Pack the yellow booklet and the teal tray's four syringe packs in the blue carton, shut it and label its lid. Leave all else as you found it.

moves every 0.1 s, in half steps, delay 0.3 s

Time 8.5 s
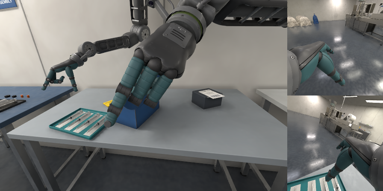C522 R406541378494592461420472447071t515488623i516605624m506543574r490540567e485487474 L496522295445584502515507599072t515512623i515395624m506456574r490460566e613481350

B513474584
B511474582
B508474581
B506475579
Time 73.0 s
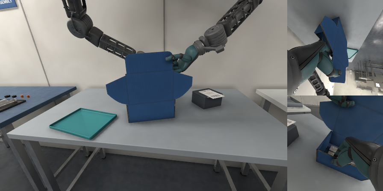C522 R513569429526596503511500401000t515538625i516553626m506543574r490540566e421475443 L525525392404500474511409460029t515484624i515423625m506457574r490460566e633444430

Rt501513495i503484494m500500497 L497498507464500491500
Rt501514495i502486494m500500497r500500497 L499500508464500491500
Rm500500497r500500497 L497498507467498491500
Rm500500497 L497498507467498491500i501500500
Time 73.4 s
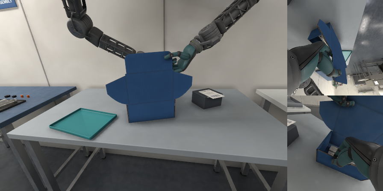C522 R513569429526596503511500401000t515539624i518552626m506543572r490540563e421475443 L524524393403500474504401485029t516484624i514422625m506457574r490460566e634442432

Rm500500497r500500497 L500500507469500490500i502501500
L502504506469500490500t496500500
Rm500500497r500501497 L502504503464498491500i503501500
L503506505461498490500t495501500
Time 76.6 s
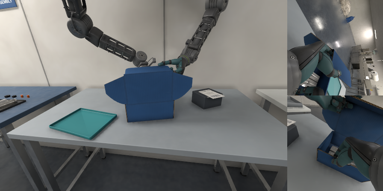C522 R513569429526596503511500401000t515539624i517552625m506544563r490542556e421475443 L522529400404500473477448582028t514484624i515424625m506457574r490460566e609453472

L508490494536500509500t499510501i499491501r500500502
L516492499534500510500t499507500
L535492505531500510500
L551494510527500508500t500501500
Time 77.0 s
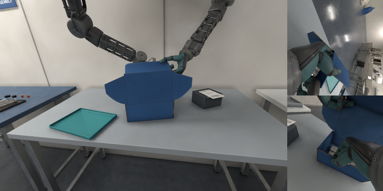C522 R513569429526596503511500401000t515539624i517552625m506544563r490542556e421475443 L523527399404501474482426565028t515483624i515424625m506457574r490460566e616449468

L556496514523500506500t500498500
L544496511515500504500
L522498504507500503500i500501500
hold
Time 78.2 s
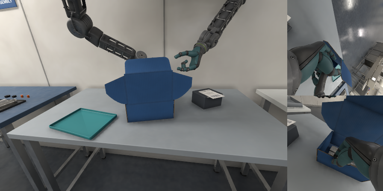C522 R513568429526596503511500401000t515538624i516554626m506544563r490542556e420474444 L544524401403506478484412545023t515480624i515428626m506457574r490460566e634429451

R452422487501502480500t500487500i499516500m500499507r500499505 L578456486498524472500t500499500i500499500r500499500
R431430482501502477500t500493500i499509500m500499504r500499506 L571452489498524472500m500500501r500500501
R418444477503502476500m500500503r500499505 L564450490494522475500
R407460472503502476500m500499504 L550446492487522478500
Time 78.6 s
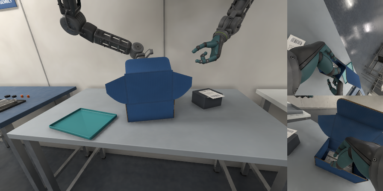C522 R508552428534594503510500400018t515523624i515569625m506544566r490541560e407468444 L563516399403525495476416549019t515477624i515431625m506456574r490460565e640405433

R402472468501502477500r500500502 L531450495479522483500e480426485
R401480467501502477500r500500501 L509464496473518492500
R401488464501502477500m500501502 L492484499468512500500
R404492460501500480500 L478502501465510505500
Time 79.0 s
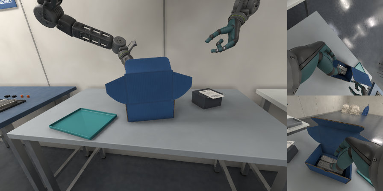C522 R489542422550587504509500400019t515522624i515572625m506542572r490540565e384458433 L574505398410542508471426561020t515478624i515428626m506457574r490460566e637384424

R406496456501502480500 L473516500463508506500
R407498451501502477500m500501501 L470528499463506506500
R410498446502502474500 L468540500465506505500
R418496438502502474500 L468548500464506501500
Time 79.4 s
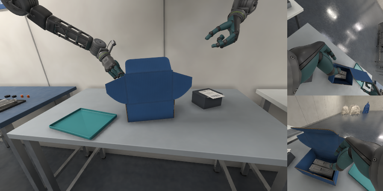C522 R468540413563578505508500400020t515522624i515572625m506543573r490540566e369448416 L571505398410543504477444580020t515478624i515428626m506457574r490460566e638390433

R432494428502502472500 L470554499464504498500
R455488419503504469500 L473560497467504494500
R479484422502504472500 L478566496466504490500
R501484438502502479500 L479570498466506487500
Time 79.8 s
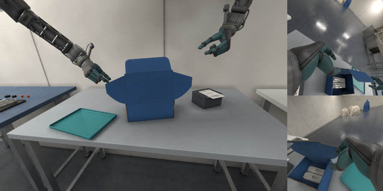C522 R451538400577564505507500400020t515522624i515572625m506544574r490540566e362439401 L564515397409541497482468593020t515478624i515428626m506457574r490460566e639410440

R510488461501502487500 L482566498471506486500
R507494483 L486554498476504487500
R503500498500500497500 L492536499484502491500
L497516500494502495500
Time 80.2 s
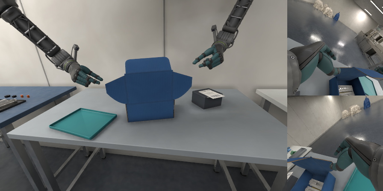C522 R450535386586550504505500400020t515522624i515572625m506544574r490540566e362438395 L560530396412547490484493598020t515478624i515428626m506457574r490460566e636430444

R500500500
hold
L500500500
R506504505500502500500t500505500i500496500 L493504497t500495500i500505500
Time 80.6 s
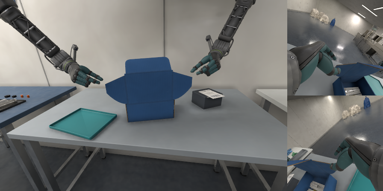C522 R450534386587549505505500400020t515522624i515572625m506544574r490540566e362438395 L559534396415550487486501599020t515478624i515428626m506457574r490460566e634435445

R517512517500506500500 L478512493500504500500
R528518522500506500500i500496500 L469518490500508500500t500495500i500506500
R532520514501504502500t500504500i500496500 L465518493t500496500i500506500
R534518503t500504500i500496500e514530512 L467518494t500496500i500506500
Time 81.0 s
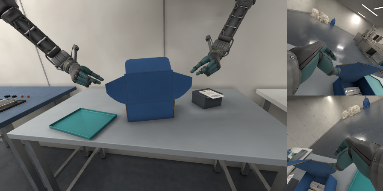C522 R452536387587549503503500400016t515526624i515570625m506544574r490540566e363440397 L557536395414550488487500599015t515474624i515432626m506457574r490460566e633437445

R532518500i500496500e516530509 L469518497i500506500
R525514504500504500500t499504500i500495500 L477514502500496500500t500496500i501506500
R514508512503514500500t499504500 L487506509503486500500t500496500i501506500
R504502519504522499500t500504500i501495500 L493500517504478499500t500496500i501506500
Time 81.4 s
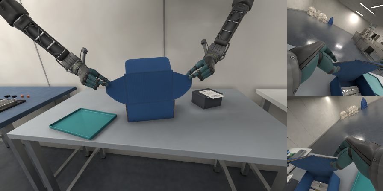C522 R459540389587550501501500400009t515530624i515565625m506544574r490540566e366447401 L549540394414550491489500599008t515470624i515438626m506457574r490460566e630443446

R502500523506528501500t500504500i500495500 L494498523504472499500t499496500i500506500
R503500525506532501500t500504500i500495500 L493500525506468501500t500496500i500501499
R505498528506534501500t500504500i500495500 L491500526507466500500t500496500
R507498527507534503500t500504500i501494500 L488498525506466498500t500495500
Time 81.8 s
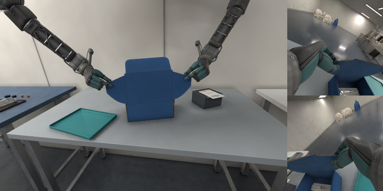C522 R461541392586550490487503401002t515535624i516560626m506544574r490540566e368450407 L547540396416551479475498597000t515466624i516444626m506457574r490460566e628445450

R510500528507532503500t500504500i500499500 L486498525506466498500t500496500
R515500528507532503500t500504500 L484500526508468497500t500495500i500499500e475516530
R520500528508532504500t500501500i500496499 L478500525508468497500t500499499i500502499r500500499e472520530
R526500526508532504500t501504498i502491497m500499499r500500499 L476500524508468497500t501496498i501507498m500500498r500500498
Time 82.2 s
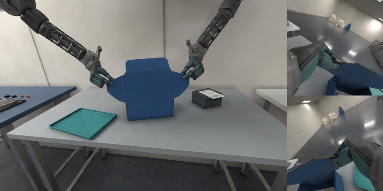C522 R462540397580552471463507408000t515539624i516556626m506544574r490540566e372453418 L546540401424553461451494587000t515461624i516444625m506457574r490460566e624447458

R528500527508528504500t501507497i502487496m500500497r500500497 L470498523509472499500t501495498i501510497m500500497r500500497
R530498525510524503500 L468498520509476499500r500500497
R531498520508518501500t503505498m500500497r500500497 L466498514509482499500t502496499m500500497r500500497
R528498512506512501500m500500497r500500497 L468498510507488500500m500500497r500500497
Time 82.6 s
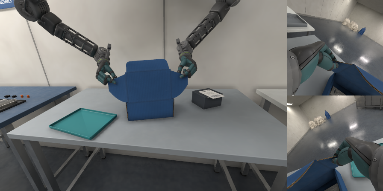C522 R465541403570557457442510419000t514542623i516556626m506544573r490540565e380456430 L542540406436557449432490573000t514458623i516443625m506456573r490460565e617451465

R520500503m500500497 L476500504t501498499m500500497r500500497
Rt502507498m500500497r500500497 Lm500500497r500500497
Lm500500497
Rt500508498m500500497r500501497 Lm500500497r500499497
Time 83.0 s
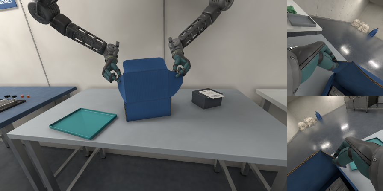C522 R469540406564560452433513426000t515540624i516556626m506544569r490540561e385457437 L538540409443561445425488565000t515457623i516443625m506456569r490459561e612453469

Lm500500497
R500500497499494498500 L496502498498504501500t501497499i501504498m500500499r500500499
R495500493498486497500t500508497i502490497m500500497r500501499 L500502497494512502500t500499500i500501500m500500501r500501501
R489498488495476496500 L505502494490518502500t500502500i500498500m500500502
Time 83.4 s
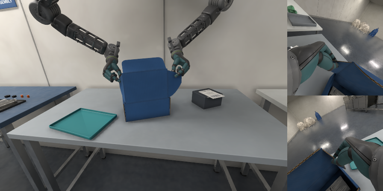C522 R469540406564560452433512426000t516539624i516556626m506544566r490541558e385458437 L537540409443561445425488565000t515459623i516445625m506456566r490458558e612453469

R484498484492470496500 L507502493488522504500t500504500i499496500
R482498481492466496500m500501499r500501499 L508502494488524504500t500507500i499494500m500500502r500500502
R482498478492466496500 L510502493488524504500t500507501i499494500m500501504r500500504
R483498475491466494500t500506498i501493498m500500501 L511502492490524502500t500506501i499496500m500502505r499500505
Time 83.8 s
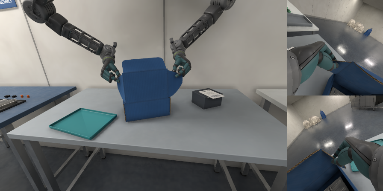C522 R467540404571558460445511417000t516540624i517555626m506544563r490542557e380456430 L538540408436557448433491573000t515460624i516442625m507456567r490459559e615452466

R486500476492468496500t500505498i500495498m500499502r500500501 L511502492492526503500i500499500m500501506r500500505
R488500476495470496500t500504499m500499503r500499503 L510502490495526503500t500502500m500500505
R492498481495474496500m500500503 L510504490496526501500m499499505
R494500487496482498500i501495499m500500503r500499503 L512504489496528501500t500501500m499498505
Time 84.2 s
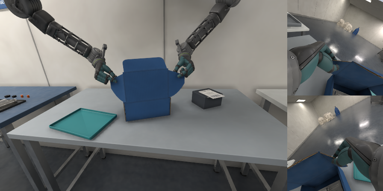C522 R464540400581553476467507406000t516540624i517555626m506544563r490543556e372452418 L540540407427552456447496584005t515467624i515437625m507458571r490459564e620450461

R497500495 L516506491496528501500m499497505
R499500498 L518506490496526501500
L516506491497522502500
L514504492498516501500m500499501
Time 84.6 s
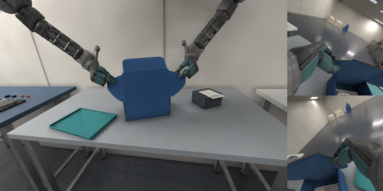C522 R463539397585551486481505402000t516540624i516555626m506544567r490541560e369450412 L543540406420551469464499593007t515468624i516437625m506457576r490459566e625447456

hold
Lm501500499
L498500501500502500500m501500498
hold
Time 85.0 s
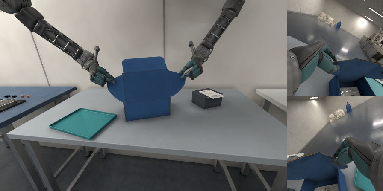C522 R463539397585551486480505402000t516539624i516555626m506544567r490541560e369450412 L545541404417550478474500597008t515469624i516437625m506455578r490459566e627445452

Lm500501498
Rt500506498i501494498 Lt500495500i500505500
Rt500507498r500500499
Ri501493498m500500499 Lt500495500i500505500m500501499
Lt500495500i501505500
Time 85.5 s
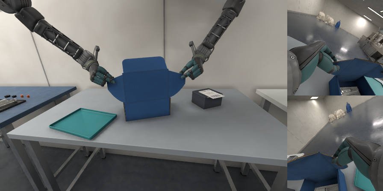C522 R463539397585551486480505402000t516539624i516555626m506544567r490541560e369450412 L545541405416550478475500597007t515469624i516437625m506455575r490459566e627445452

Rr500501499 Lt500496500i501505500
Rm500500499 Lt500496500i501505500
Lt500495500i500505500
Lt500496498i500505498
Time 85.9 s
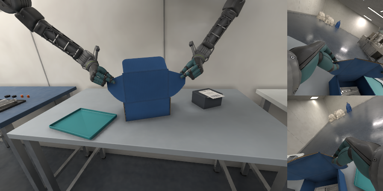C522 R463539397585551486480505402000t516540624i516554626m506544566r490541559e369450412 L545541405416550478475500597000t515462624i516444626m506456574r490459566e627445452

L500500500t501491496i502509496m500500497r500500498
Lt502486494i503514494r500500497
Lm500500497
Lm500500497r500500497
